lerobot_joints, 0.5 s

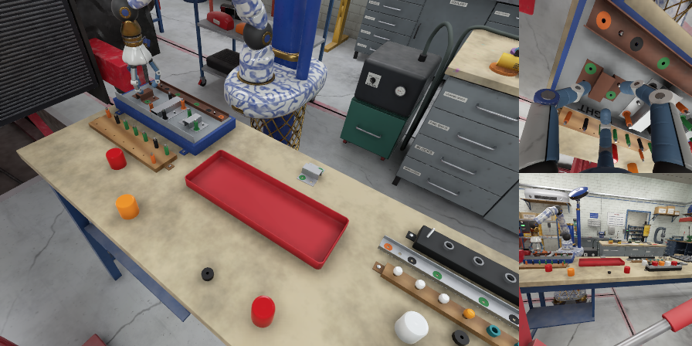R joints 12 24 -20 105 9 53 -125, 453 -206 54, 0 -1 -100, 0 100 -1, 50, tips 0 -33 147, 28 16 146, -28 17 146. Torso joints 539. Base. Camera 999 683 611, -58 -39 -71, -60 80 5
{"j1.pos": 11.6, "j2.pos": 24.3, "j3.pos": -19.7, "j4.pos": 104.6, "j5.pos": 9.4, "j6.pos": 52.8, "j7.pos": -125.2, "grip.pos": 35, "thumb_x.pos": 0.0, "thumb_y.pos": -33.0, "thumb_z.pos": 146.5, "index_x.pos": 28.3, "index_y.pos": 16.2, "index_z.pos": 146.4, "middle_x.pos": -28.3, "middle_y.pos": 16.7, "middle_z.pos": 146.3, "t1.pos": 539.0, "forward.pos": 0.0, "left.pos": 0.0, "turn_left.pos": 0.0}

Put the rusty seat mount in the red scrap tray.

{"j1.pos": 12.8, "j2.pos": 26.8, "j3.pos": -18.4, "j4.pos": 105.9, "j5.pos": 11.0, "j6.pos": 48.9, "j7.pos": -126.4, "grip.pos": 35, "thumb_x.pos": 0.0, "thumb_y.pos": -33.4, "thumb_z.pos": 146.6, "index_x.pos": 28.2, "index_y.pos": 16.8, "index_z.pos": 146.0, "middle_x.pos": -29.0, "middle_y.pos": 16.0, "middle_z.pos": 146.2, "t1.pos": 539.0, "forward.pos": 0.0, "left.pos": -0.1, "turn_left.pos": 0.0}
